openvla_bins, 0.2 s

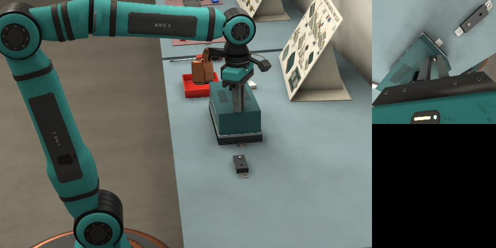R 145 -49 1638, 6 90 43, -45 41 -80, 17. Base. Camera 782, -5 -90 -43

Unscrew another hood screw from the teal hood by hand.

128 128 128 134 203 165 40 128 128 128
